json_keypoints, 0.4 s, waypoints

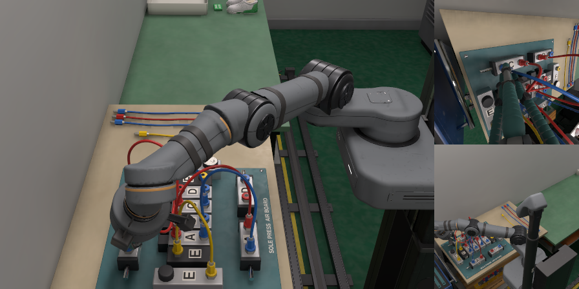R 633 261 87, 25 -43 -87, 55 -67 49, 17. Base. Camera 457 989 853, 0 -81 -59, -100 0 1
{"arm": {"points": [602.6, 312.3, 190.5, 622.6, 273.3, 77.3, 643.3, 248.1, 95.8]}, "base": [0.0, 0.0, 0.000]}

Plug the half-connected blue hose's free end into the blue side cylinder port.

{"arm": {"points": [603.7, 311.0, 171.2, 626.8, 266.8, 61.6, 638.0, 253.3, 71.2]}, "base": [0.0, -0.3, 0.000]}
